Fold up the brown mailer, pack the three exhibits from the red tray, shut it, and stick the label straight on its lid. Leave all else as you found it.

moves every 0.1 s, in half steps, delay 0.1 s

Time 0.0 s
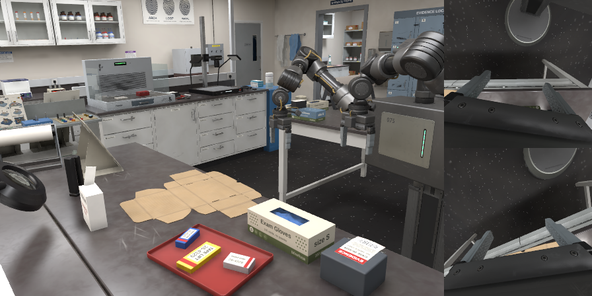C516 R560610627500600500540500408110e597520673 L613594546500600500540500408110e632512486

hold
R500496500 L500496500
R500490500e500490500 L500490500e500490500
R500478500e500478500 L500480500e500478500
R502468499e498468501 L502468499e498468499
R502460499e500460500 L502460499e500460500
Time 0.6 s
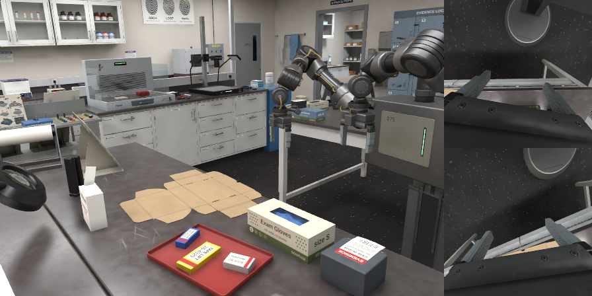C516 R560608627500600500540500408110e597517673 L613591546500600500540500408110e632510486

R502450499e502454499 L502450499e502454499
R500444500e504450499 L499446498e506450500
R500448500e504452499 L500448500e504452501
R500454500e502454499 L500452500e502454499
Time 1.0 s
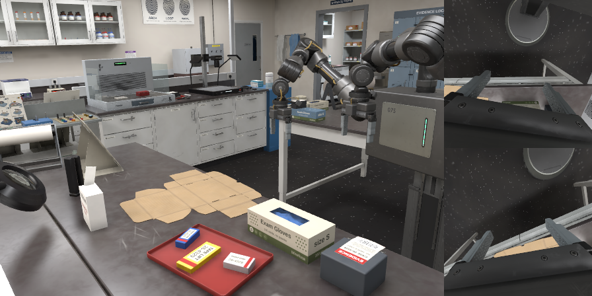C516 R560598627500600500540500408110e598508673 L613582546500600500540500408110e633501486

R500456500e500456500 L500456500e500456500
R500456500e500456500 L499456498e500456500
R499458498e498458501 L500460500e498458501
R501458498e498456501 L502458499e500456500
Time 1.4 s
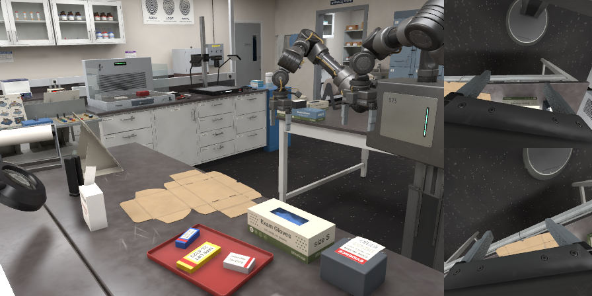C516 R560589627500600500540500408110e598499673 L613572546500600500540500408110e633491486

R502454499e500454500 L502454499e500456500
R500456500e500456500 L500456500e500456500
R500454500e500456500 L500456500e500456500
R500456500e500456500 L500456500e500456500
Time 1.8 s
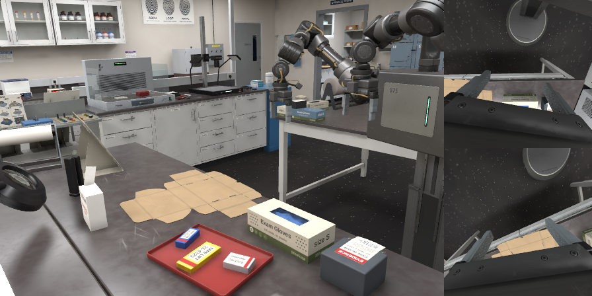C516 R560580627500600500540500408110e598490673 L613563546500600500540500408110e633482486

R500458500e500458500 L500458500e499458498
R500458500e500458500 L500458500e500458500
R500458500e500458500 L501458498e500458500
R502458499e500458500 L500458500e500458500
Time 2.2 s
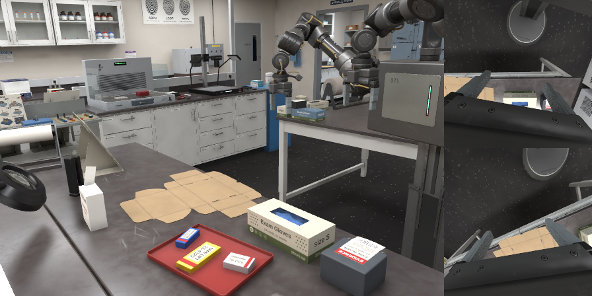C516 R560571627500600500540500408110e598481673 L613554546500600500540500408110e633474486

R502458499e500458500 L500458500e500458500
R500458500e498458501 L500458500e498458501
R500458500e498456501 L502456499e499456498
R500458500e498456501 L502458499e498456501
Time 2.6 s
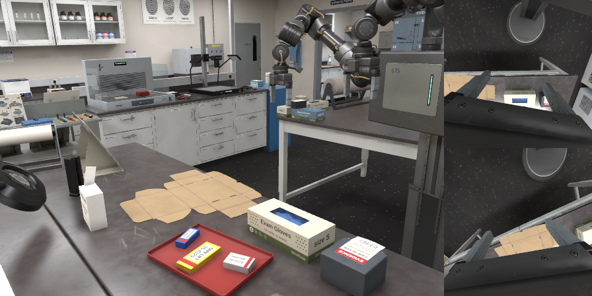C516 R560562627500600500540500408110e598472673 L613545546500600500540500408110e633465486

R500460500e498458501 L500460500e498458499
R500470500e494464500 L500470500e494466500
R502482499e496476499 L500482500e496478499
R500492500e498490501 L499492498
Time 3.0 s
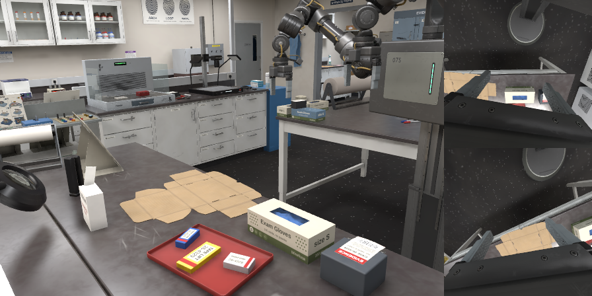C516 R560554627500600500540500408110e597464673 L613538546500600500540500408110e632456486

hold
L500498500
hold
hold
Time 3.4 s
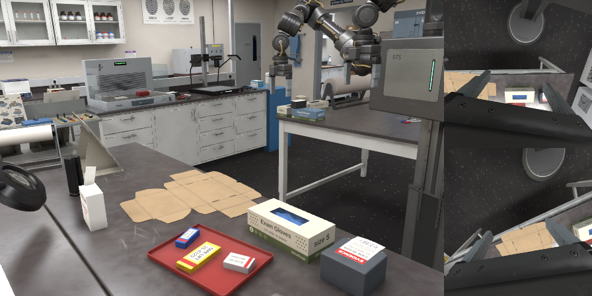C516 R560554627500600500540500408110e597463673 L613537546500600500540500408110e632455486

hold
B500500498
B500500492
B500500483
B500500473
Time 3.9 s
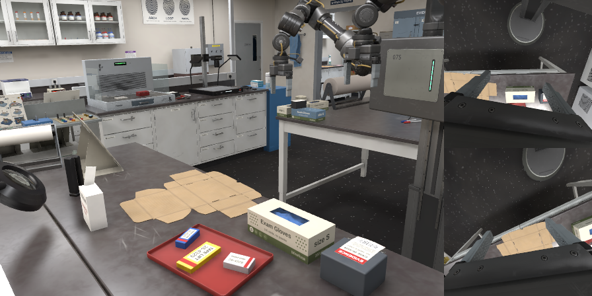C516 R561553629500600500538500408110e598463674 L613537546500600500538500408110e631455486

R503500503 B500500464
B500500455
L501498504 B500500448
B500500441
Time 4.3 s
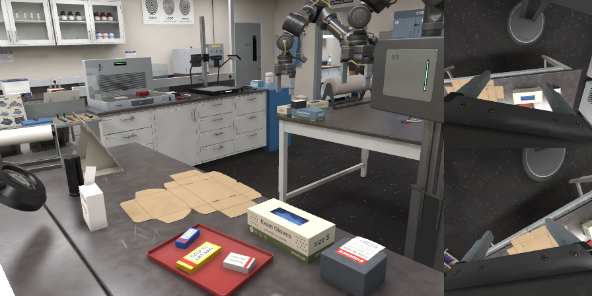C516 R569553643500600500528500404110e609463683 L611537555500600500528500404110e624455492

R502498501 B500500435
B500500428
B500500425
R502500501 B500500420
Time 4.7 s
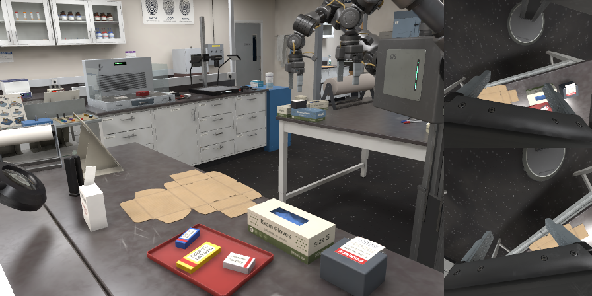C516 R586553665500600500509500400110e632463696 L611537571500600500509500400110e611455506

B500500417
B500500416
L502500499 B500500415
B500500415
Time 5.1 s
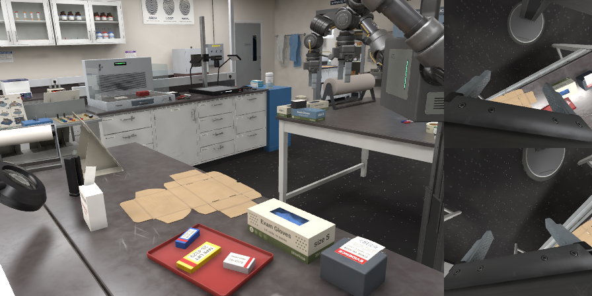C516 R613553687500600500484500401110e665463706 L614537590500600500484500401110e600455526

B500500416
B500500419
B500500421
B500500426
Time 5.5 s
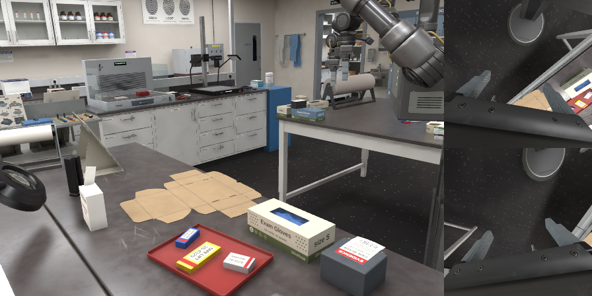C516 R645553702500600500461500408110e700463708 L623537607500600500461500408110e593455550

B500500431
B500500439
R498498499 B500500445
B500500452
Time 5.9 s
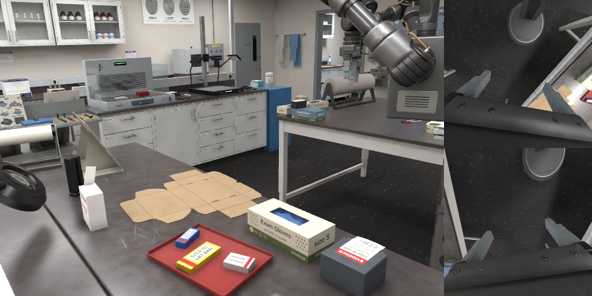C516 R672553708500600500444500417110e729463703 L632537620500600500444500417110e592455570

B500500460
R498500499 L498500499 B500500470
B500500478
B500500487
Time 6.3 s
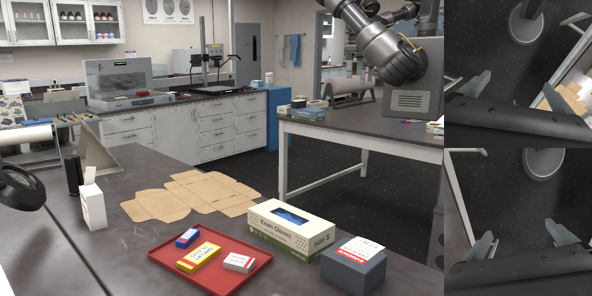C516 R688553709500600500435500424110e745463697 L638537626500600500435500424110e593455581

R495498497 L497500497 B501500496
B506500500
B514500501
B523500501
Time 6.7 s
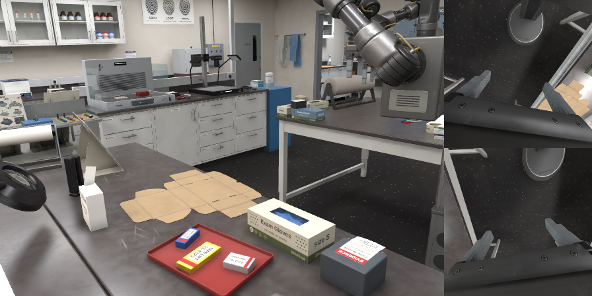C516 R689553710500600500434500425110e747463696 L638537626500600500434500425110e592455584

B531500501
R494504508 B539500501
B546500500
B552500500
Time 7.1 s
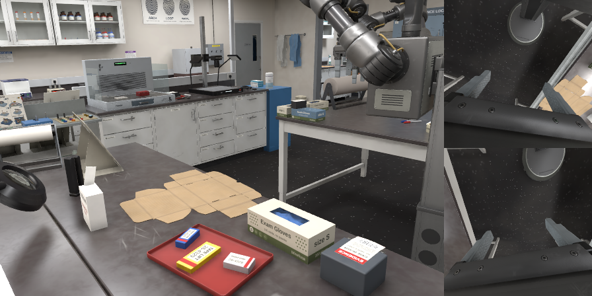C516 R678553719500600500434500425110e737463704 L627537636500600500434500425110e583455592

B557500501
B562500501
B568500501
B571500500
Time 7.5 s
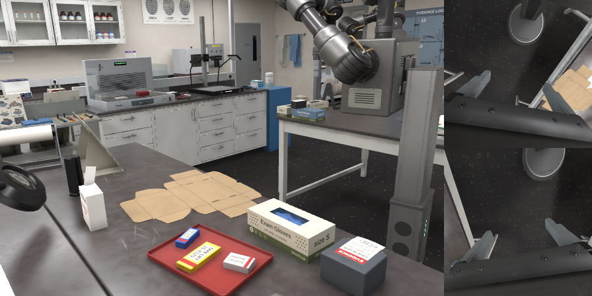C516 R659553735500600500434500425110e719463720 L609537652500600500434500424110e565455607

B572500501
B574500501
B573500501
B572500500
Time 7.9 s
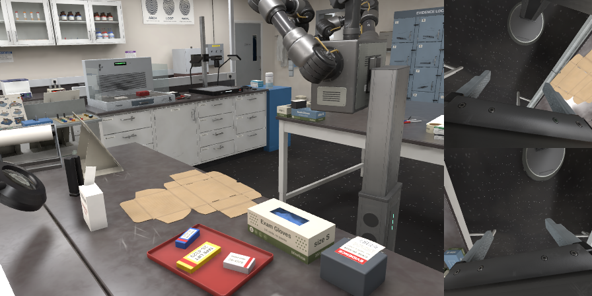C516 R635554756500600500435500424110e696463740 L585537673500600500435500424110e542455627

B571500501
B567500501
B563500501
B557500500
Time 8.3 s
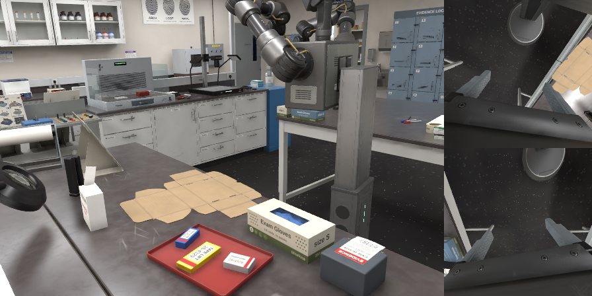C516 R612553775500600500435500424110e673463760 L563537691500600500435500424110e520455646

B551500500
B545500500
B538500501
B531500501
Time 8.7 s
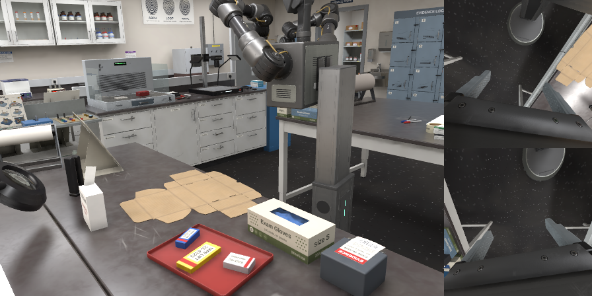C516 R596554789500600500435500424110e656463774 L547537705500600500435500424110e503455660

B522500500
B513500500
B505500501
B501500505
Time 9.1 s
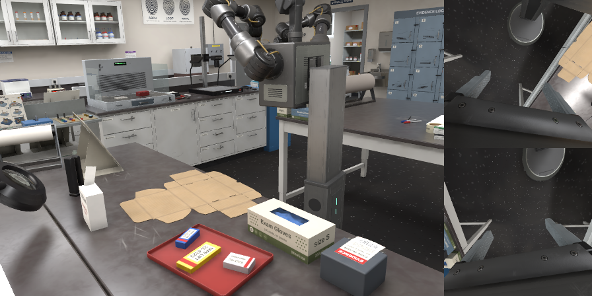C516 R590554794500600500435500424110e648463781 L540537711500600500435500424110e495455667

B500500512
B500500521
R494500500 B500500529
B500500537
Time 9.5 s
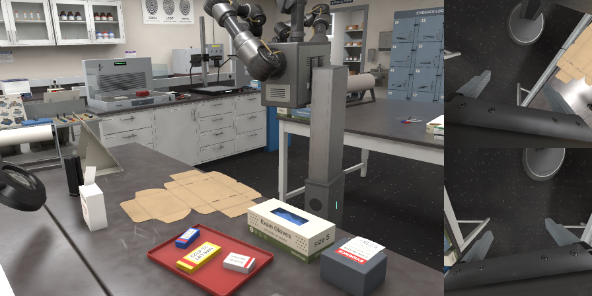C516 R585553793500600500438500421110e644463783 L539537708500600500438500421110e495455664

R494500500 L494500500 B500500545
B500500552
B499500559
R499498496 B499500564
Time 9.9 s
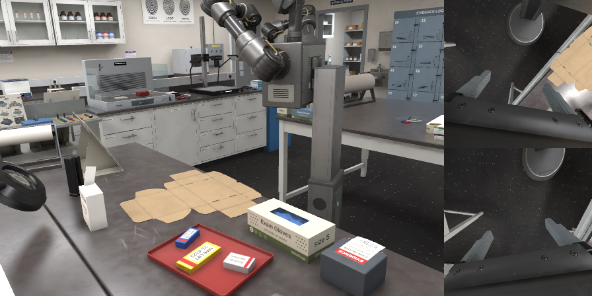C516 R564553791500600500450500414110e626462788 L530537700500600500450500414110e493455651

B500500570
L498500499 B500500575
B500500579
B500500582
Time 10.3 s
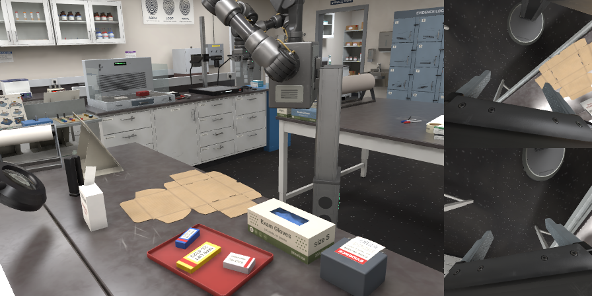C516 R535553782500600500469500405110e598462792 L522537686500600500469500405110e495455632

B500500583
R501498498 B500500586
B500500587
B500500586
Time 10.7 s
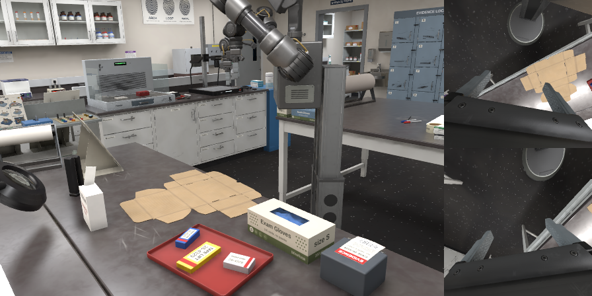C516 R505553764500600500493500400110e563462789 L515537668500600500493500400110e503455609

L499500498 B500500584
B500500584
B500500579
B500500576
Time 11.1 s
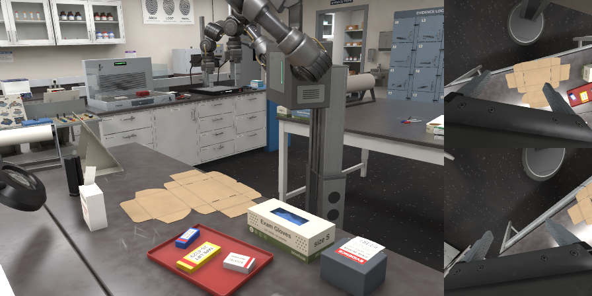C516 R479553739500600500517500402110e530462778 L513537648500600500518500402110e516455588

B500500571
R502500501 B500500566
B500500560
L501500502 B500500554
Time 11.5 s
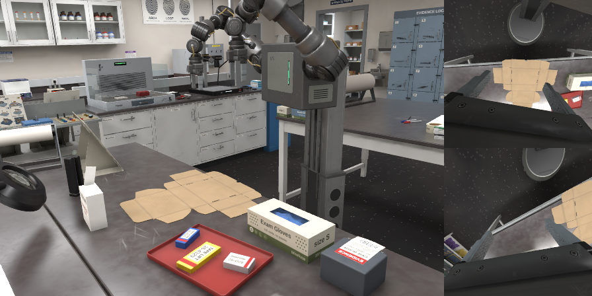C516 R464553714500600500537500407110e504462762 L515537632500600500537500407110e530455573

B500500547
R502498501 L501500502 B500500539
B500500531
R501500504 B500500523
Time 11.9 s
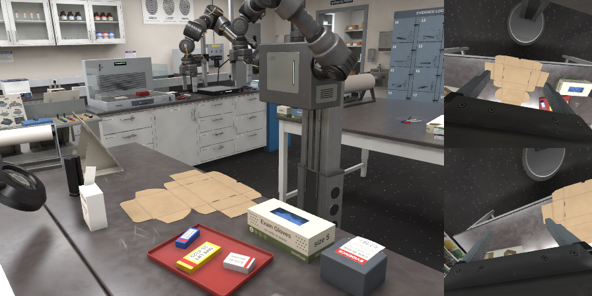C516 R456553697500600500549500413110e489462748 L518537622500600500549500413110e542455565

B500500515
R501500504
hold
R501500502
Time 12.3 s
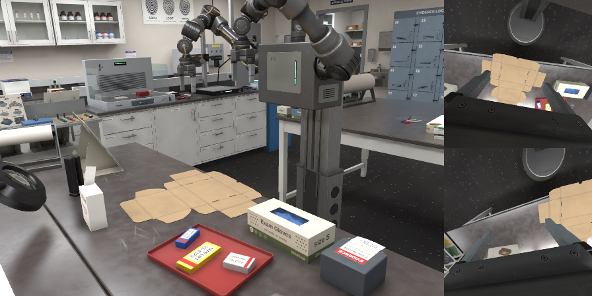C516 R455553692500600500552500415110e485462743 L519537619500600500552500415110e546455563

L501500502
hold
hold
hold
hold
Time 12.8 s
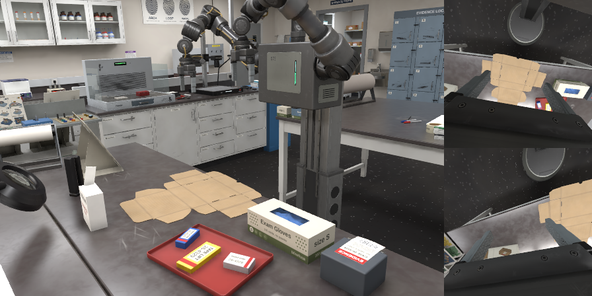C516 R455553692500600500552500415110e485463744 L519537619500600500552500415110e546455563

R499500504498500501500
R495502510496498501500
R491504517494498500500
R487508525491498498500e510520535
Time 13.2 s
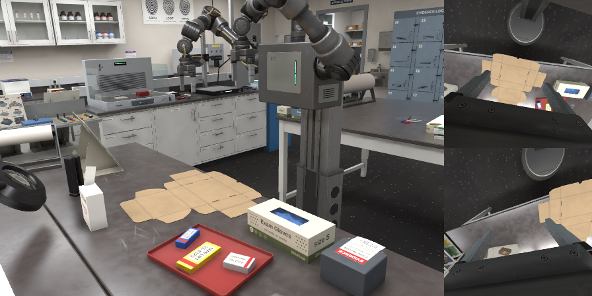C516 R454554694500600498553499415110e485464745 L519537619500600500552500415110e546455563

R484512530487496500500e515528544
R481518535484492501500e518538553
R480524539482490501500e518550561
R481534541480490502500e519562563
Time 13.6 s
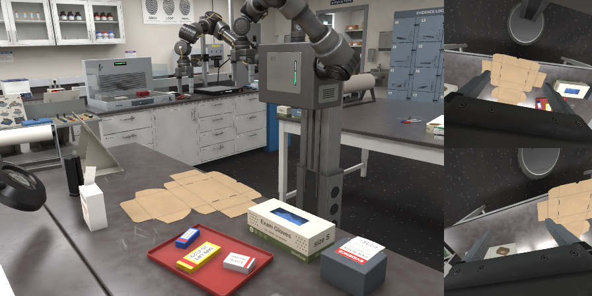C516 R451557700500599488556490418110e488469754 L519537619500600500552500415110e546455563

R482546539478486502500e517576564
R482558532474482504500e514590561
R485570521472478504500e511602557
R490586507472472504500e502616548
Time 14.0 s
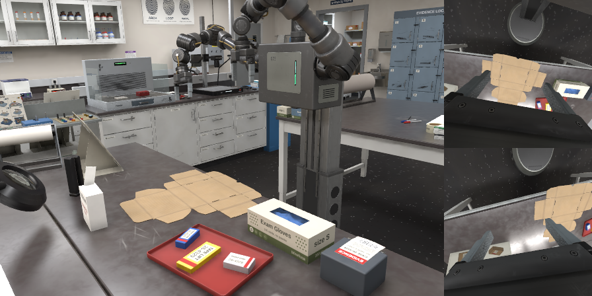C516 R447567708501596471565477427110e491484767 L519537620500600500552500415110e546455563

R493594490473468506500e493622531
R497604470471462507500e484628517
R501610446469456509500e472634498
R506614421470450513500e465634479
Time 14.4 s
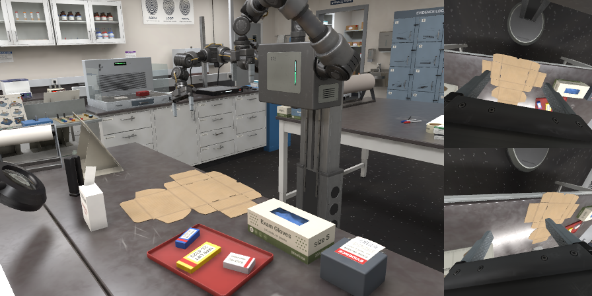C516 R446587704507588452581467452110e490509774 L519537620500600500552500415110e546455563

R510608399472444517500e454626457
R514600379473438521500e443616435
R520592363476434524500e436600417
R527582352477428528500e431584400
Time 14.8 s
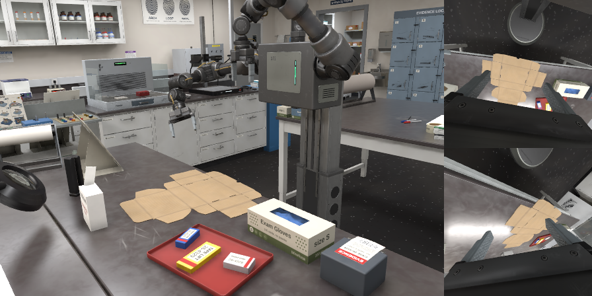C516 R448609683520578441596472496110e481536766 L519537620500600500552500415110e546455563

R526568350479426533500e429564388
R530556354481422535500e429544375
R528544362482420539500e429522365
R525534372485418542500e436502362
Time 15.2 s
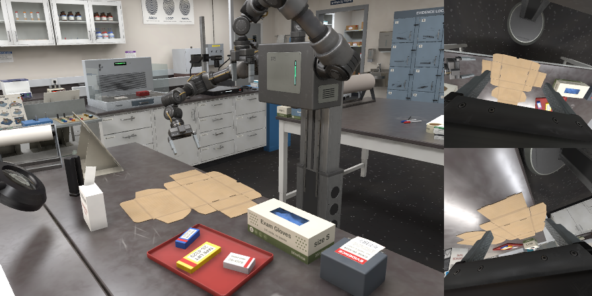C516 R454622653535575444587496549110e466550743 L519537620500600500552500415110e546455563

R516526387488420545500e443484363
R506516402493422546500e451470364
R496508416495422547500e461456368
R485502429499426546500e471446375
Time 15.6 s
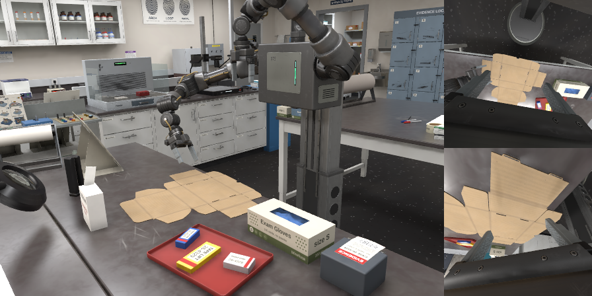C516 R456627630538583460542523588110e454548715 L519537619500600500552500415110e546455563

R475496445502432543500e482442389
R467490453504436541500e488440397
R462484463505444538500e495440412
R460480470506450536500e499444421
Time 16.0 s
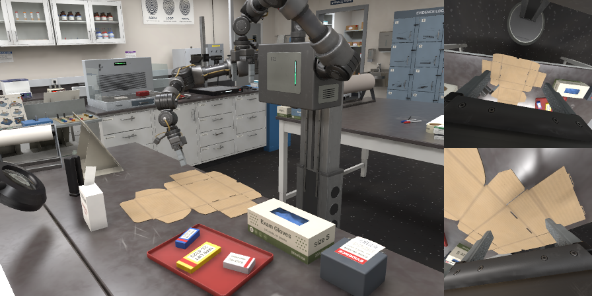C516 R451626619527594477489527596110e450537691 L519537619500600500552500415110e546455563

R459476475507456531500e505448432
R463478480506462527500e507454446
R466478485504472522500e505460459
R474484491505480515500
